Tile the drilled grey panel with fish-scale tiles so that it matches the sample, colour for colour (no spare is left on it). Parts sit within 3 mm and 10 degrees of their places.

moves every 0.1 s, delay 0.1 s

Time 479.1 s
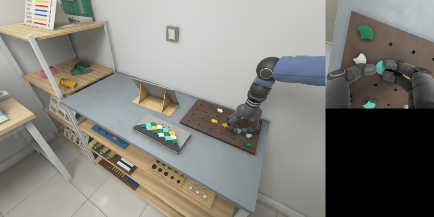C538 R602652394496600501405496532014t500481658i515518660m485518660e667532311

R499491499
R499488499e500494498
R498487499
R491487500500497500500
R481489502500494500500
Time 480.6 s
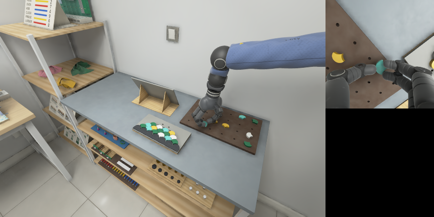C539 R554644400496600498403496475014t500481658i515518660m485517660e636522336

R444500506501480500500
R443500506501481501500
R443500506500481501500e453499522
R444500506500481501500e449498521
R445500506501482500500e452499518
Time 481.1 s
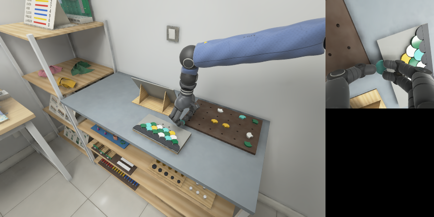C539 R524644403497600497419495442014t500481658i515518660m485517660e612521350

R449500505501483500500e455501515
R457500504501486501500e461502512
R465501504501488501500
R475501503500491501500
R482501501500494500500
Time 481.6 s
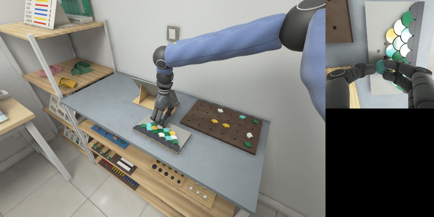C539 R500645406498600496439496421014t500481658i515517660m485517660e589520357

R490500500
R495499499501499500500
hold
R499499499
hold
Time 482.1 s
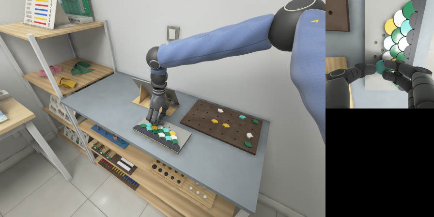C539 R496646407498600496444496417014t500481658i515517660m485517660e585520358

hold
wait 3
R500500500
R501502500501501499500
R501504500502502498500
R500504499
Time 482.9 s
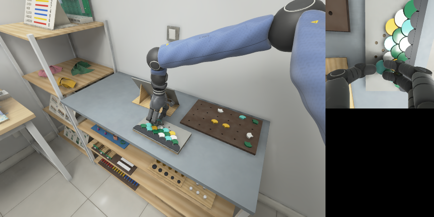C539 R496647407498600497443497418014t500481658i515517660m485517660e585521358

R499504499
R499504499
R499504499
R499503499
R499502499
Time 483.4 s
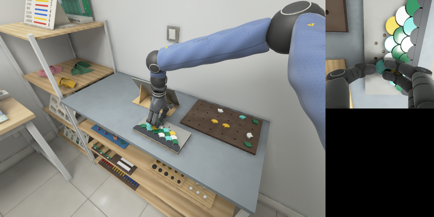C539 R496649407499600498442498418014t500481658i515517660m485517660e584522358

hold
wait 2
R499498499t500502499i500498499m500498499
R499496499t500499500i500501500m500501500
R501493499t500498500i500502500m500502500
R507491500500501500500t500496500i500504500m500504500
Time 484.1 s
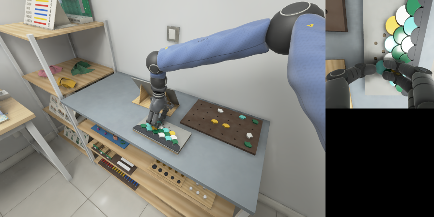C539 R496650407499600498442498418014t500480658i515518660m485517660e584523358

R516490500500503500500
R529490500500505500500e525495493
R541491500500507500500e534495490
R548492500499508500500i500501500m500501500e539497488
R551493501499509500500e542499486
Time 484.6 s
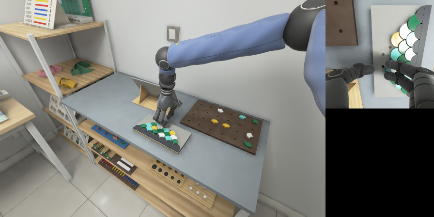C539 R508645407499600499437498422022t500477658i515521660m485521660e595519355

R552494501500509500500e541499485
R552494501500509500500e540500484
R552495501499509500500e538501483
R552496501499509500500
R553497501500508499500
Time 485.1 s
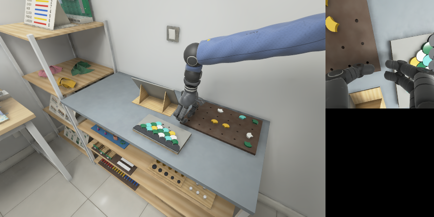C539 R536642408497600498425497434023t500476658i515522660m485522660e617518346

R553497501500508499500
R552498500500509500500e532502481
R552498501500509500500
R552498501500509499500
R553500500500509499500
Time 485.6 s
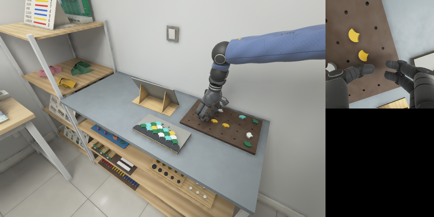C539 R564642409497600498415496447023t500476658i515522660m485522660e636518335

R552500501500509500500e526505481
R552500501500509500500e524504481
R551500501500509500500e522505482
R552500500500509499500
R553499501500509499500
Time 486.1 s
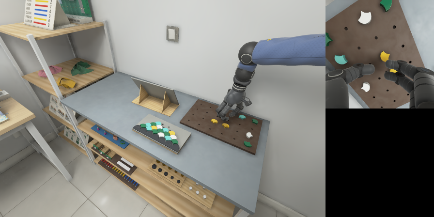C539 R593643410496600498408496462023t500476658i515522660m485522660e651520324

R552500501500509499500
R550501500500508500500e515505486
R546500500500507500500
R539499500500507499500
R532500500500506499500
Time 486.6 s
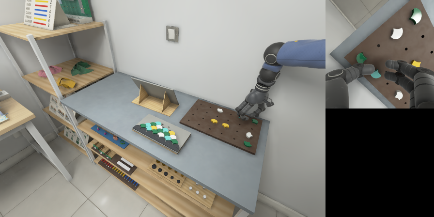C539 R620643411495600499403495477023t500476658i515522660m485522660e661523315

R523500500500504499500
R515500500501502499500
R507499500501501499500
R502499499
hold
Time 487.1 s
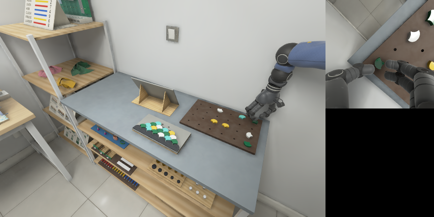C539 R632644411496600499402496483023t500476658i515522660m485522660e664525312

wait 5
R498498500
hold
R499498499
hold
R499499499
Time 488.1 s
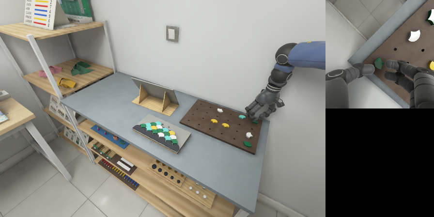C539 R632644411496600499402496483023t500476658i515522660m485522660e664525312

R499504500
R500509501
R500512501
R500513500
R499510499500500500500
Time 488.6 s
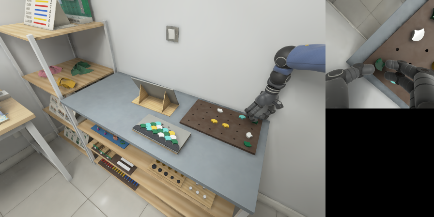C539 R632648412496600499402496483023t500476658i515522660m485522660e664527313

R499506499t500505500i500496500m500496500
R499503499i500495500m500495500e497501504
R499501499t500505500i500495500e497501504
Rt500503500i500495500m500495500
Rt500499500i500499500m500499500
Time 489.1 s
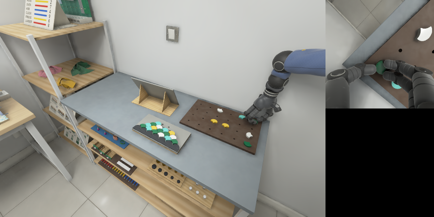C539 R632652412496600499402496483015t500480659i515518660m485518660e663528314

Rt500500499i500499499m500499499
Rt500503498i500497498m500497498
Rt500504498i500497498
hold
R499496499t500505498i500496498m500496498
R499492499
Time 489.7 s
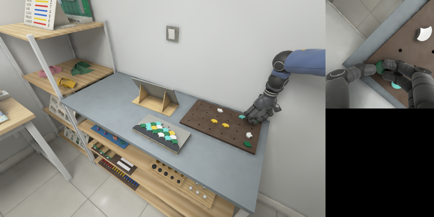C539 R632652412496600499402496483015t500480658i515517660m485518660e663528314

R499489500
R499487500
R494487499
R486489498500498500500
R474491497500495500500
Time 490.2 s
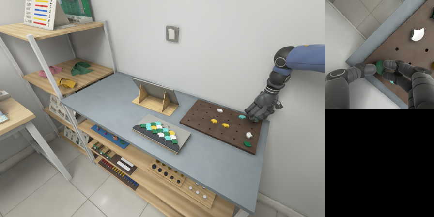C539 R631647412496600499402496483014t500480658i515517660m485518660e663526313

R461493497499493500500
R452494496499492500500e485495515
R446494495500491500500e484495516
R444494494500490500500e483494516
R444495494500490500500e481498519
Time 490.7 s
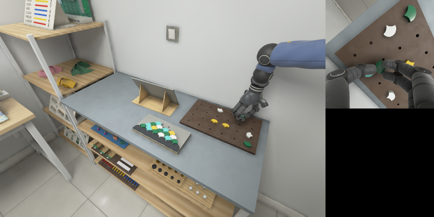C539 R608644410496600499405496469014t500480658i515517660m485518660e658523318

R444496495500490501500e479498520
R444497495500490501500e478498520
R444498495500490501500e476499521
R443498495500490501500e474500522
R444498495500490500500e472499522
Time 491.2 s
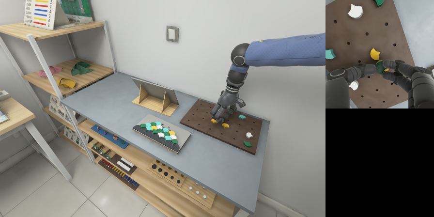C539 R579643407496600498413496452014t500480658i515517660m485518660e646520328

R444499494500491500500e471501522
R444499494500491501500e470502522
R444499495500490501500e468502522
R444499495500490500500e465501522
R444500495500490500500e464502521
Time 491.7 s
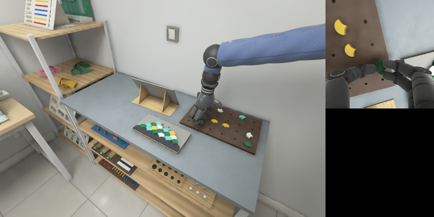C539 R550644405497600497423496437014t500480658i515517660m485518660e630519339

R444500495500490501500e463502520
R444500494500490501500e463503519
R446500495500491500500e462503518
R448500495500491500500e460503517
R453500496500492501500e464503514
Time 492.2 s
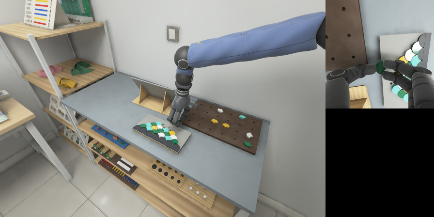C539 R521644403498600496435496424014t500480658i515517660m485518660e609518350

R461500496500493501500
R471500497500495500500
R479500497501496500500
R486500498
R493499499
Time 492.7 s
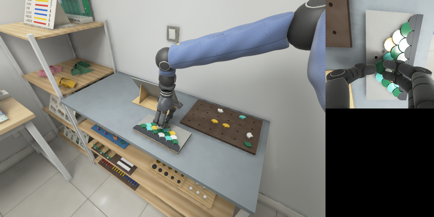C539 R504645401498600496444496418014t500480658i515517660m485518660e595519355

R497499499500500501500
hold
hold
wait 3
R500499499
hold
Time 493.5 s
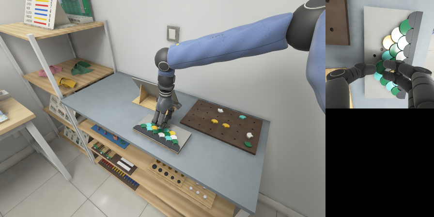C539 R503645401497600496444495417014t500480658i515517660m485518660e594519355

hold
R499499500
hold
R499499499
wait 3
R500500499500501499500
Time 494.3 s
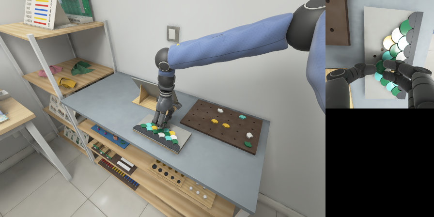C539 R503645401497600496444495417014t500480658i515517660m485518660e594519355

R501502499501504499500
R502503499501507499500
R502504499501506499500
R500504499
R499505499
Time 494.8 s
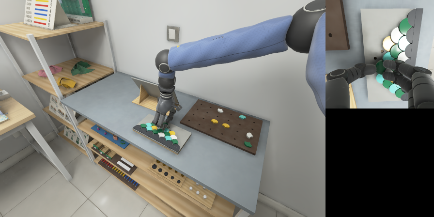C539 R505647401498600498437497422014t500480658i515517660m485518660e595521356

R498504499
R498503499
R499502499
R499501499
R499500499
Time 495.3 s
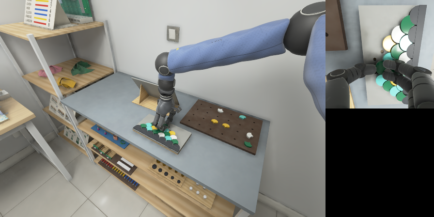C539 R504650401498600498437497422014t500480658i515517660m485518660e594522356

hold
hold
Rt500503499i500497499m500497499
R499497499t500501500i500499500m500499500
R499495499t500499500i500501500m500501500
R500494499t500497500i500503500m500503500
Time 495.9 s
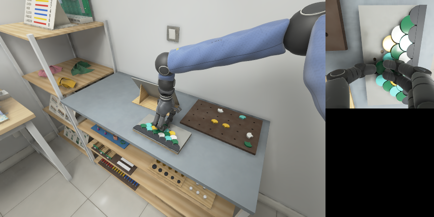C539 R504650401498600498437497422014t500480659i515517660m485518660e594522356

R507491498500497500500
R517489497500492500500i500503500m500503500e513489493
R531488496500486500500i500502500e522485489
R543489493500481500500e532486485
R551491492499477500500i500501500e537486482
